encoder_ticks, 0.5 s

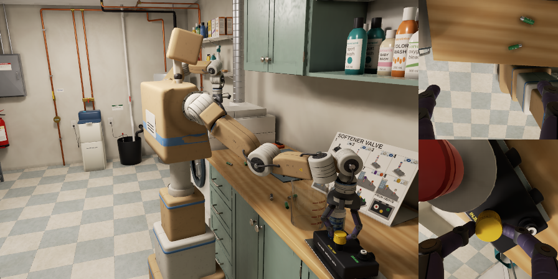R joints 37 43 55 50 -36 -107 24, 293 -711 104, 0 1 -100, 59 -81 -1, 29, tips 0 -22 146, 0 23 146. L joints 132 49 -122 106 -84 26 -129, 365 368 275, 0 0 -100, 0 -100 0, 126, tips 0 75 146, 0 -74 147. Torso joints 618. Base. Camera -390 -1352 642, 36 90 -26, 92 -38 -2
2465,2539,2679,2616,1635,831,2318,29,0,-22,146,0,23,146,3552,2600,660,3256,1092,2340,584,126,0,75,146,0,-74,147,618,0,0,2048

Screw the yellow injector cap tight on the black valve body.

2445,2521,2639,2663,1793,828,2522,14,0,-5,139,0,-2,136,3552,2600,661,3256,1092,2340,584,126,0,75,146,0,-74,147,618,0,0,2048
